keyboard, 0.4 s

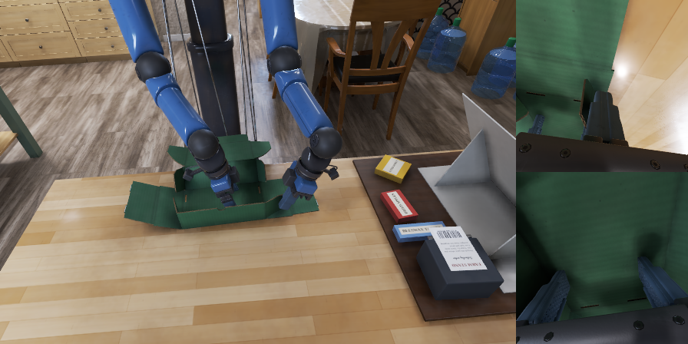R -101 688 632, 25 97 3, -12 0 99, 90. L 47 661 586, -43 90 -6, 12 0 -99, 0. Base. Camera 705, -3 67 74, 100 4 0

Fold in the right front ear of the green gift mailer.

L> a46 r4 w34
